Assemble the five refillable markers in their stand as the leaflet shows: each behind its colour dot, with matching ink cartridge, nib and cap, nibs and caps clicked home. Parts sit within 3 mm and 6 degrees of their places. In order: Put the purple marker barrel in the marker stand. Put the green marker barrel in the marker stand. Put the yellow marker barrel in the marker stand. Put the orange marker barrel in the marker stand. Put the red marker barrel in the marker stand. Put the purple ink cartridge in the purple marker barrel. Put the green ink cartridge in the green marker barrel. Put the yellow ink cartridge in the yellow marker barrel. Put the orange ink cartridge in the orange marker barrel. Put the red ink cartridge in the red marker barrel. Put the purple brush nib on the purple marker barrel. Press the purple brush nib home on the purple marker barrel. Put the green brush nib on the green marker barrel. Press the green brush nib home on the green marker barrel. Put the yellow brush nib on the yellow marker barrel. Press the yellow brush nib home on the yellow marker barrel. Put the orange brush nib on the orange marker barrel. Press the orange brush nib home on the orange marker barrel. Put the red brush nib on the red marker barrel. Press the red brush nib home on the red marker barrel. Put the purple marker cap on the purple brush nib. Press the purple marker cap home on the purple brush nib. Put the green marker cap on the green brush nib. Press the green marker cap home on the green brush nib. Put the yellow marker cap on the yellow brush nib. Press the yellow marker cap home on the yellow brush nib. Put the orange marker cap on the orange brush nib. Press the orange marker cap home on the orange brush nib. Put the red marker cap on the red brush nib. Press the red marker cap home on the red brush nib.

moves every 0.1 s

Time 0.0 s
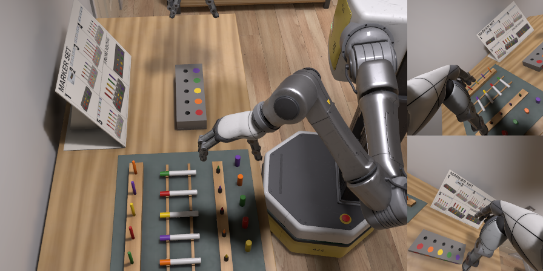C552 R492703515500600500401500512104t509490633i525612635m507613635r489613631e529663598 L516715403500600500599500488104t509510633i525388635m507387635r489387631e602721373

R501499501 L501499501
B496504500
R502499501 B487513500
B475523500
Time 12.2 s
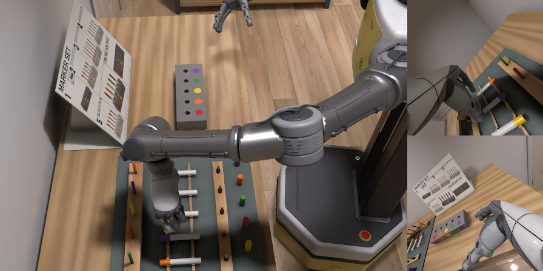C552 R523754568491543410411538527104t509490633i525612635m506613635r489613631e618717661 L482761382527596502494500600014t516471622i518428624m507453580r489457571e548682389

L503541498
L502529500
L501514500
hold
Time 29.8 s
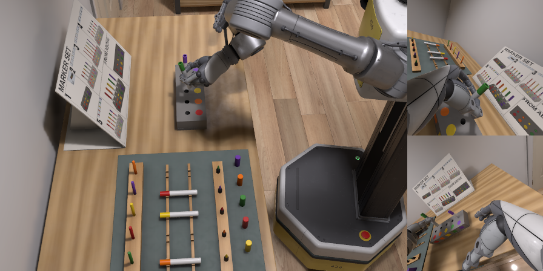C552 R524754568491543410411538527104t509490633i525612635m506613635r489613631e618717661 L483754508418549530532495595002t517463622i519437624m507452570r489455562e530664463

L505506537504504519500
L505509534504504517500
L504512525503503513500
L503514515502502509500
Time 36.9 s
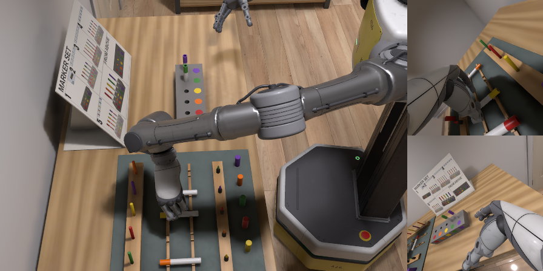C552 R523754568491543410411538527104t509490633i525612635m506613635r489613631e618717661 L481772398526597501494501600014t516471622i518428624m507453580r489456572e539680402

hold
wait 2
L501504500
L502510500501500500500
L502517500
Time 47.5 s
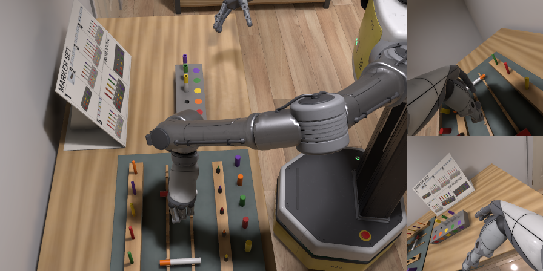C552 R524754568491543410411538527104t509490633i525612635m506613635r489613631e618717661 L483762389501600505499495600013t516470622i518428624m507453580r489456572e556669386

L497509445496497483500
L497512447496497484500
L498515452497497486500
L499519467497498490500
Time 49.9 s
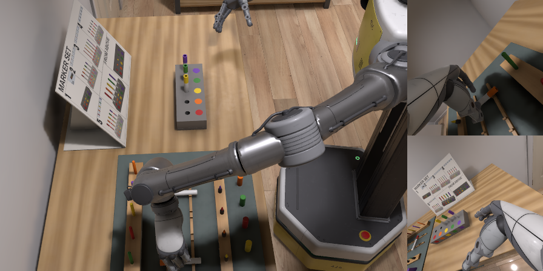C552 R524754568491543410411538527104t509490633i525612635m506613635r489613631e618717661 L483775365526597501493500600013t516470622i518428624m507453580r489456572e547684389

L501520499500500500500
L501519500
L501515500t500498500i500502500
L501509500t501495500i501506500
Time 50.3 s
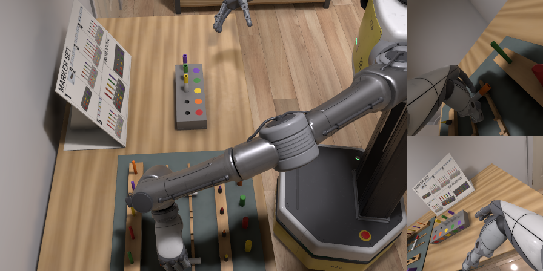C552 R523754568491543410411538527104t509490633i525612635m506613635r489613631e618717661 L483783365526597502493500600012t516469622i518429624m507453580r489456572e545689390

L501504500t501495500
Lt501495500i501506500
Lt501495500i500506500
Lt501495500i500506500
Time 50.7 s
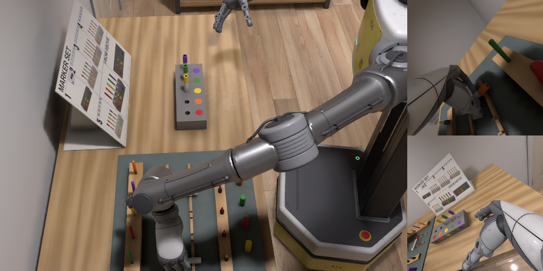C552 R524754568491543410411538527104t509490633i525612635m506613635r489613631e618717661 L483784365526597502493500600003t517464623i519436625m507453580r489456572e544690391

Lt500499499i500502498
Lt500496498i501505497m500500498r500500498
Lt500495498i501505497m500500496r500500497
Lr500500497
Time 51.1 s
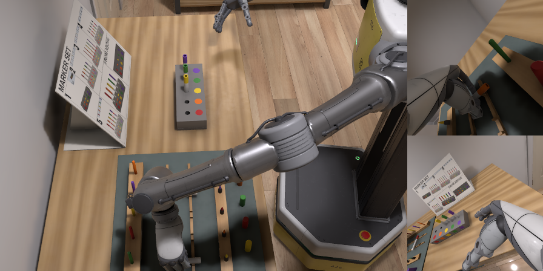C552 R523754568491543410411538527104t509490633i525612635m506613635r489613631e618717661 L483784365526597502493500600002t517463622i519437624m507453577r489456569e544690391

Lm500500496r500500497
L502494500m500500497r500500497
L502486500m500500497r500500497
L501476502m500500497r500499497
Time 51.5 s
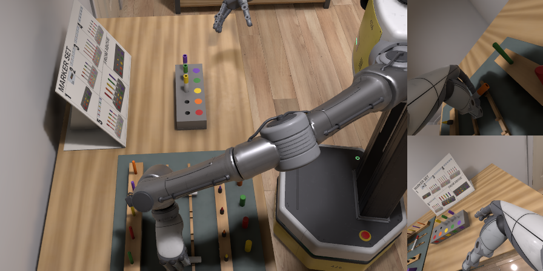C552 R523754568491543410411538527104t509490633i525612635m506613635r489613631e618717661 L483780364526597501493500600002t517463622i519437624m507453573r489456566e545689390

L501468504500500501500e504480501
L502465514501501504500t500495498m500500497r500499497
L504467530502502510500
L505473545503503514500
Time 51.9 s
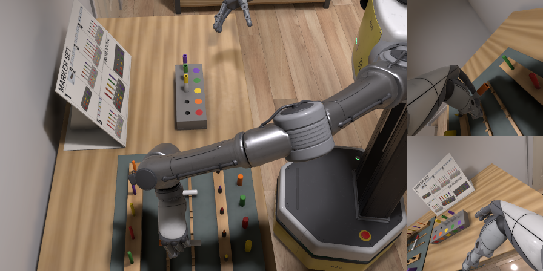C552 R523754568491543410411538527104t509490633i525612635m506613635r489613631e618717661 L483768373516599502496498600002t517463622i519437624m507453570r489455562e550678388

L506481553503504517500
L505486557504505518500
L505489558504505519500
L505490559504504519500e504486503
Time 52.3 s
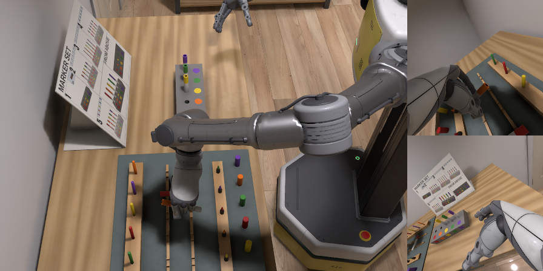C552 R523754568491543410411538527104t509490633i525612635m506613635r489613631e618717661 L484762396489599506504494600002t517463622i519437624m507453570r489455562e557669385

L505491558505504519500e499487507
L505491558505504519500
L506491558504505519500
L506491557504505519500
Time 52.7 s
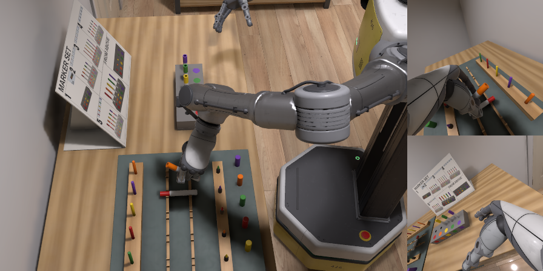C552 R524754568491543410411538527104t509490633i525612635m506613635r489613631e618717661 L484758421463592512512492599002t517463622i519437624m507453570r489455562e556664388

L505491558504505519500
L505491557504504519500t500495499m500499500r500499500
L505492557504504519500e475499534
L504493557504504519500e473500539
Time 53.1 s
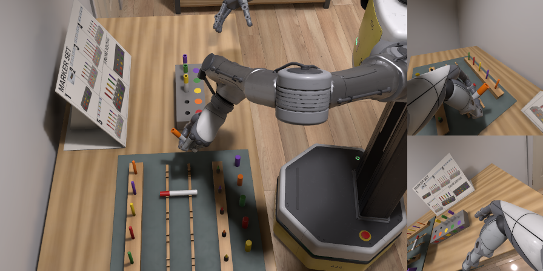C552 R523754568491543410411538527104t509490633i525612635m506613635r489613631e618717661 L484754445441578519521491597002t517463622i519437624m507452570r489454562e548663398

L504494558504505519500e471505544
L504497558504505519500t500495498e469511548
L504500557504504520500t500495498e468517553
L504502557504504520500t500495498e470523557
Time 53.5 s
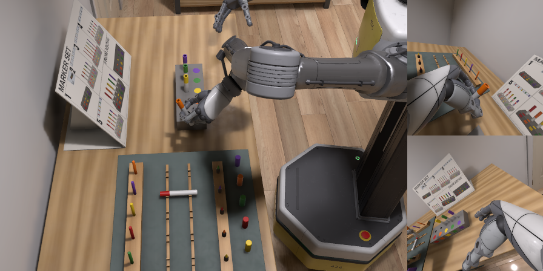C552 R524754568491543410411538527104t509490633i525612635m506613635r489613631e618717661 L484753469423558527529494596002t517463622i519437624m507452570r489454562e536666417

L504505557504505520500t500495499e473528560
L504507557504505519500t500495499e478525569
L503510555504504519500t500495499e485518581
L503513545503503516500t500495498e493514577
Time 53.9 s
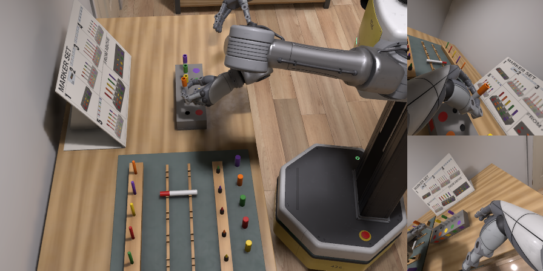C552 R523754568491543410411538527104t509490633i525612635m506613635r489613631e618717661 L484755493413534535536498593002t517463622i519437624m507452570r489454562e526675445

L502515529502502511500t500495498e499512559
L502512513501501506500t500495498e501509535
L501506503t499495499e501504516
Lt499495499
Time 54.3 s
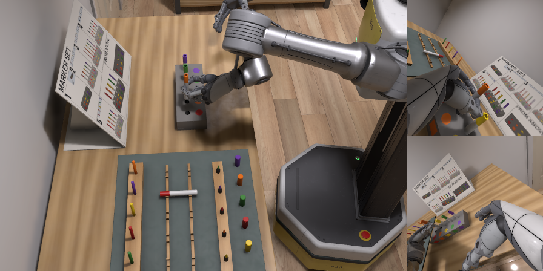C552 R524754568491543410411538527104t509490633i525612635m506613635r489613631e618717661 L484759499411527536538500593002t517463622i519437624m507452570r489454562e526679462

Lt499495499
Lt499495498
Lt499495498
Lt499495498
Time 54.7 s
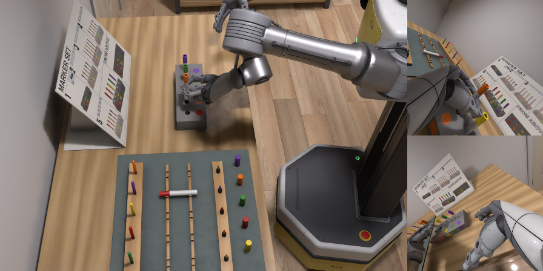C552 R524754568491542410411538527104t509490633i525612635m506613635r489613631e618717661 L484759499411527536538500593002t517463622i519437624m507452570r489454562e526678462

L501499497t499495498
Lt499495498
Lt499495498
Lt499495499
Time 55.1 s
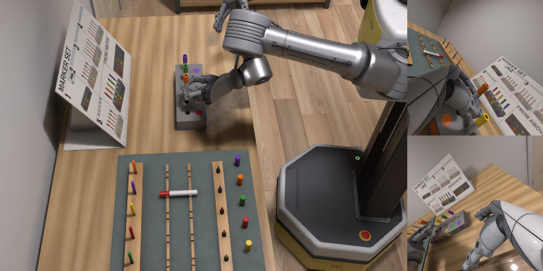C552 R524754568491543410411538527104t509490633i525612635m506613635r489613631e618717661 L484759499411527536538500593002t517463622i519437624m507452570r489454562e526678462

Lt499495499
Lt499495499
Lt499495498
Lt499495498
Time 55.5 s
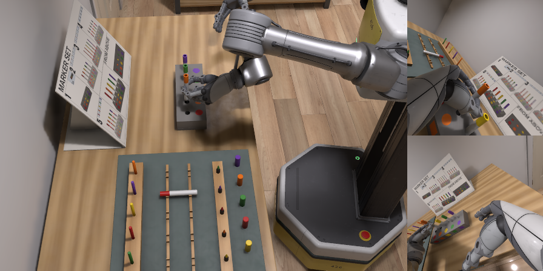C552 R524754568491542410411538527104t509490633i525612635m506613635r489613631e618717661 L484759499411527536538500593002t517463622i519437624m507452570r489454562e526678462

Lt499495498
Lt499495498
Lt499495498
Lt499495499
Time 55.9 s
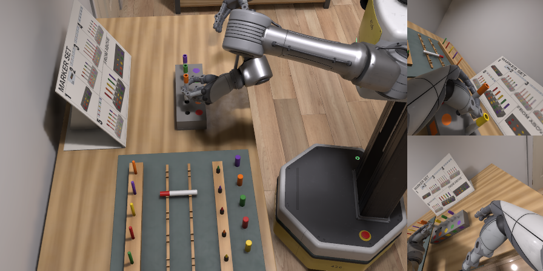C552 R524754568491542410411538527104t509490633i525612635m506613635r489613631e618717661 L484759499411527536538500593002t517463622i519437624m507452570r489454562e526678462

L501500499t499495499
L501503498501500500500t499495499
L500506498t499495498
L500507498501500500500t499495498
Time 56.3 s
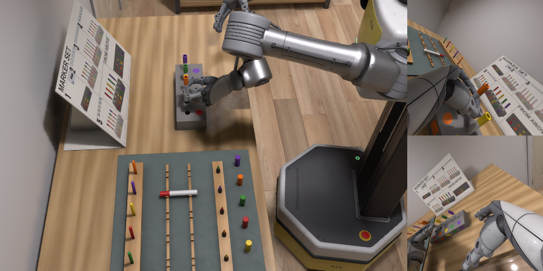C552 R524754568491543410411538527104t509490633i525612635m506613635r489613631e618717661 L484761498411527536537499593002t517463622i519437624m507452570r489454562e525680462

L501507499t499495498
L501510499t499495498
L501514499t499495498e499510509
L501518498t499495498e501510518
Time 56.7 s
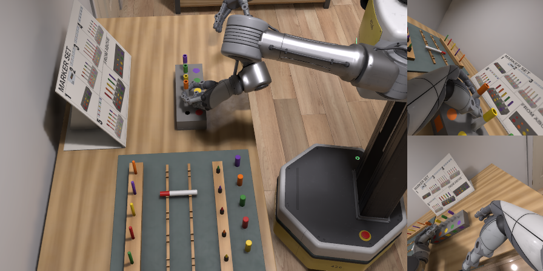C552 R524754568491543410411538527104t509490633i525612635m506613635r489613631e618717661 L484766498411527536538499593002t517463622i519437624m507452570r489454562e525683463

L501519499t499495499e500511514
L501512499t499495499e500510508
Lt499495499
Lt499495498
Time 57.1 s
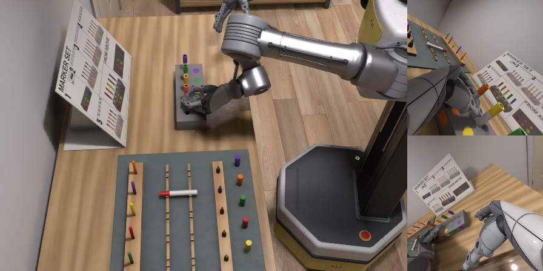C552 R524754568491542410411538527104t509490633i525612635m506613635r489613631e618717661 L484770498411527536538499593002t517463622i519437624m507452570r489454562e525686468

Lt499495498
L501502498t499495498
L501503498t499495498
L501504498t499496499i501503499
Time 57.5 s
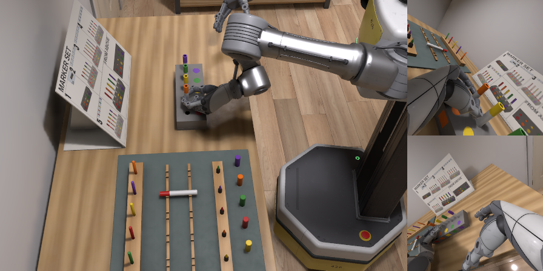C552 R524754568491542410411538527104t509490633i525612635m506613635r489613631e618717661 L484770498411528536538499593002t517463622i519437624m507452570r488454562e525686468

L501505498t499499500i500501500
Lt500501500i500499500
L501505498
Lt500501500
Lt500501500i500499500
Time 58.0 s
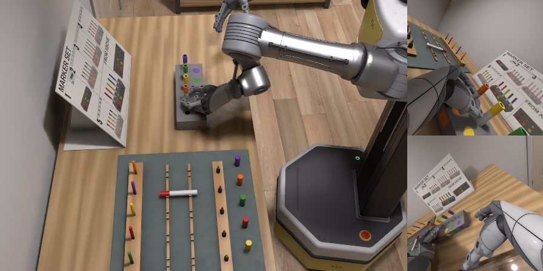C552 R524754568491542410411538527104t509490633i525612635m506613635r489613631e618717661 L484770498411529536538500593005t517465622i519435624m507452570r488454561e525686468

Lt499503500i499497500
Lt499506500i499493500m500501503r501500502
L503504498t499505500m500501506r501501503
L509502495m499500507r501502509
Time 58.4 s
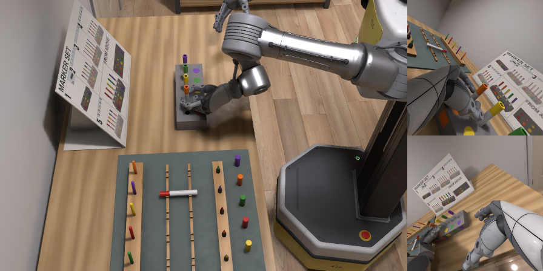C552 R524754568491542410411538527104t509490633i525612635m506613635r489613631e618717661 L484770499411529536538500593012t516470622i518429624m507453573r488455562e525686468

L516499491m499500506r501501509
L523493482502499498500r501500508
L523486476501499495500m500500502r501499507
L511481473499498490500r501499505
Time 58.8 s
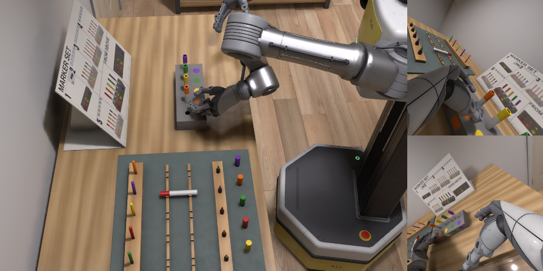C552 R523754568491542410411538527104t509490633i525612635m506613635r489613631e618717661 L491768493412532536537498593014t516471622i518428624m506453579r490457573e525682464

L498479471497496486500m500500501r500500499
L490478470497495483500
L488479470497495482500
L488480469497496481500
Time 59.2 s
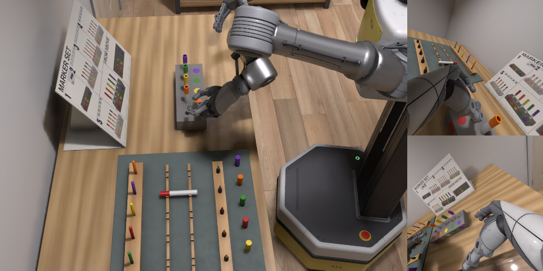C552 R524754568491542410411538527104t509490633i525612635m506613635r489613631e618717661 L490762483418549530531494595014t516471622i518428624m507453580r490457572e529665448

L488482469496496481500
L489485469496496481500
L489489469497496481500
L490492468497496481500
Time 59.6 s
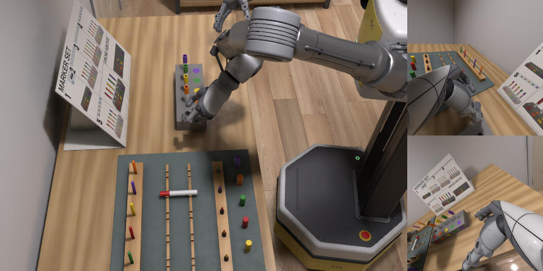C552 R524754568491542410411538527104t509490633i525612635m506613635r489613631e618717661 L485756468435573522523491597014t516471622i518428624m507453580r490457572e537654431

L491494467497496481500
L492497467497496481500e509506465
L493500466496496481500e506511469
L494504465496496481500e503511478
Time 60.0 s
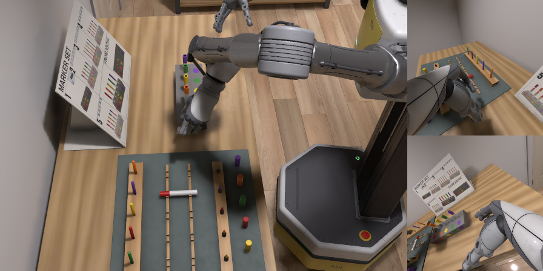C552 R524754568491543410411538527104t509490633i525612635m506613635r489613631e618717661 L482755455456589515514490599014t516471622i518428624m507453580r490457572e541655417

L494505465496496481500
L495507466497496482500
L495509466497496482500e496520487
L496510464496496482500e494525487
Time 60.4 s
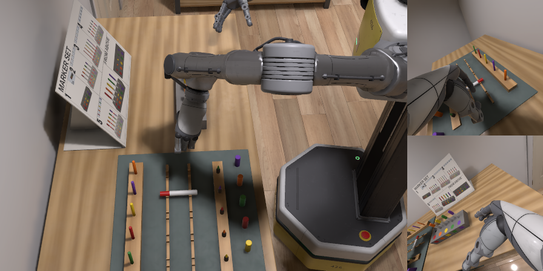C552 R524754568491543410411538527104t509490633i525612635m506613635r489613631e618717661 L481759440481598509506492600014t516471622i518428624m507453580r490457572e542660410

L496511464496496481500
L496511465496496481500
L495512465496496482500
L496515466497496483500
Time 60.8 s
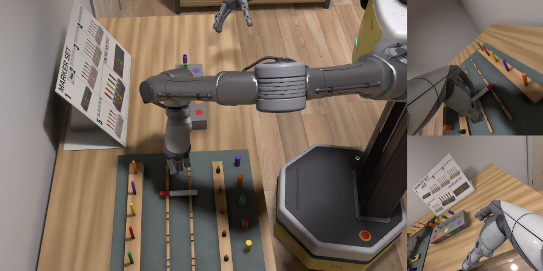C552 R523754568491543410411538527104t509490633i525612635m506613635r489613631e618717661 L480763426508600504498497600014t516471622i518428624m507453580r490457572e539668408

L497518469497496484500
L498520477497497488500
L499520487498499494500
L501512494499500498500
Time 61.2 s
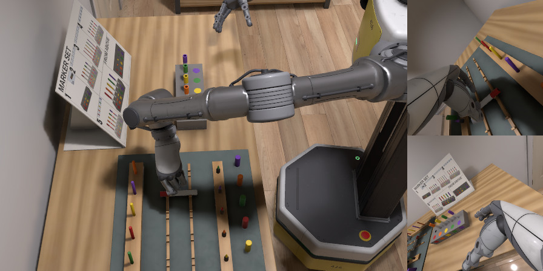C552 R523754568491543410412538527104t509490633i525612635m506613635r489613631e618717661 L480772416525597502493500600014t516471622i518428624m507453580r490457572e534678411

hold
L501499499
hold
hold
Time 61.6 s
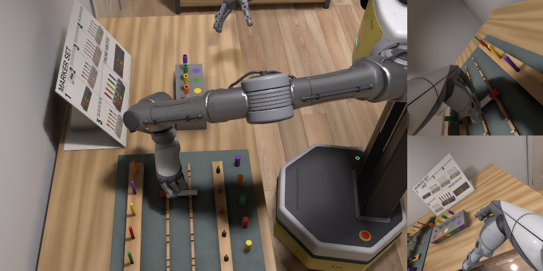C552 R524754568491543410411538527104t509490633i525612635m506613635r489613631e618717661 L480773415526597501494501600014t516471622i518428624m507453580r490457572e534679411

hold
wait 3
L502504500
L502510501
L502517500
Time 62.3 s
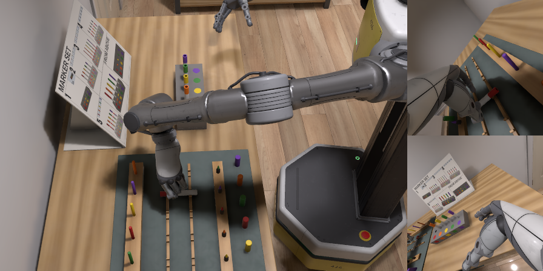C552 R524754568491543410411538527104t509490633i525612635m506613635r489613631e618717661 L480775416526597501494501600014t516471622i518428624m507453580r490457572e534680411

L501520500
L501519499
L501515500t500498500i500502500
L501510500t501495500i501506500
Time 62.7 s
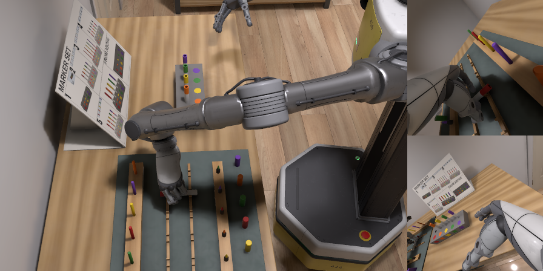C552 R523754568491543410411538527104t509490633i525612635m506613635r489613631e618717661 L480782416526597501494501600013t516470622i518428624m507453580r490457572e532685412

L501505499501500500500
Lt501495500i501506499
Lt501495500i500506500
L501499500t501495500i500505500
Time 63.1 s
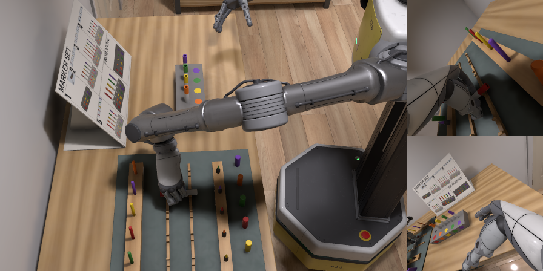C552 R524754568491543410411538527104t509490633i525612635m506613635r489613631e618717661 L480784415526597502494500600004t517464622i519435624m507453580r490457572e532686412

Lt500499500i500501500
Lt500497499i501503498m500500499r500500498
Lt500496498i501505497m500500497r500500497
Lt500496498m500500496r500500497
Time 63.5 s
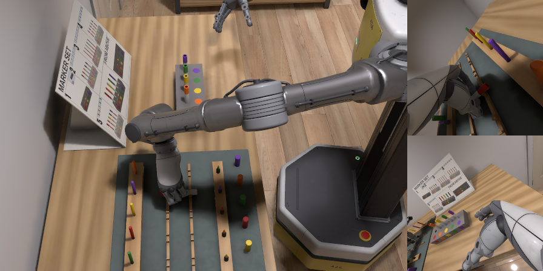C552 R523754568491543410411538527104t509490633i525612635m506613635r489613631e618717661 L480784416526597502494500600002t517463622i519436624m507453578r490457570e532686412

Lt500495499i500506498r500500497
L501495500t500495499m500500497r500500497
L501487500t500495499i501505498m500500497r500500497
L501477501500500501500m500500497r500500497
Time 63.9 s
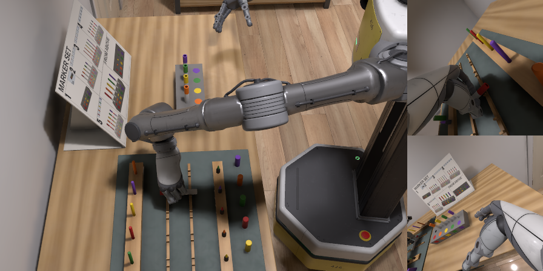C552 R523754568491543410411538527104t509490633i525612635m506613635r489613631e618717661 L480782416526597502493500600002t517463622i519437624m507453574r490457566e532685412

L502469502500500502500t500495498m500500497r500500497
L503466508501501505500e508474497
L505467518502503511500t500495498m500499498r500499498
L506472526503504516500
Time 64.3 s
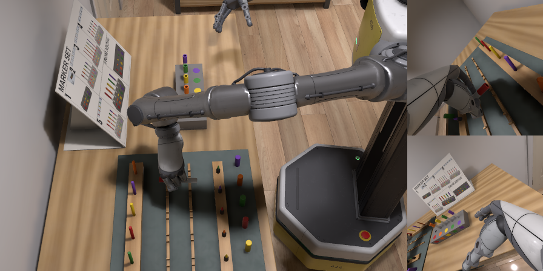C552 R523754568491543410411538527104t509490633i525612635m506613635r489613631e618717661 L480769419517598503496498600002t517463622i519437624m507453571r490456563e536674409

L507478529503504518500
L506484529504504519500t500495499r499498499
L506488529504504519500
L506490528504504518500
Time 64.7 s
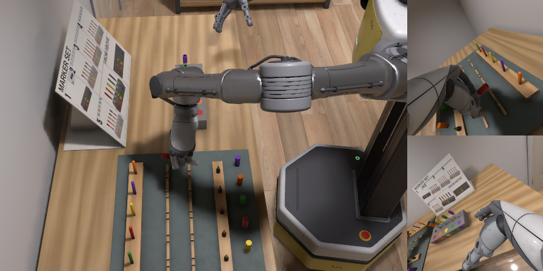C552 R524754568491542410411538527104t509490633i525612635m506613635r489613631e618717661 L481762432490599507503494600002t517463622i519437624m507452570r489454562e542664406

L507490528504504518500
L506490529504504519500
L506490529504504519500
L506491528503505518500
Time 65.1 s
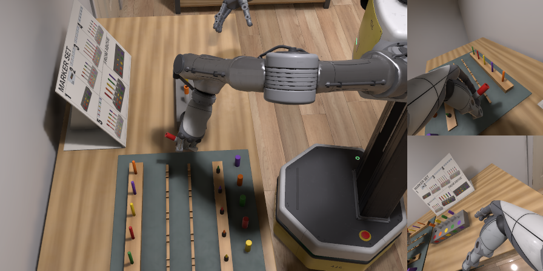C552 R524754568491542410411538527104t509490633i525612635m506613635r489613631e618717661 L482758444465593513511491599002t517463622i519437624m507452570r489454561e543660408

L506492528503505518500e496492516
L506493529504504519500
L506494529504504519500
L506495529504504519500
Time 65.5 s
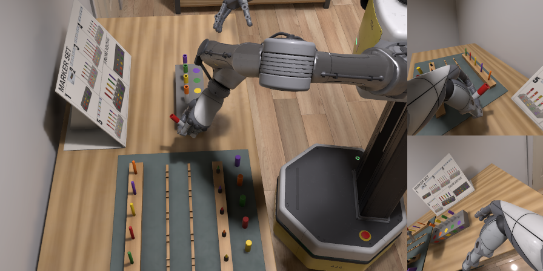C552 R524754568491542410411538527104t509490633i525612635m506613635r489613631e618717661 L483755457443580519520491598002t517463622i519437624m507452570r489454561e541657414

L506497528503504519500
L505499528503504519500
L505500529504504519500
L505501529504504519500
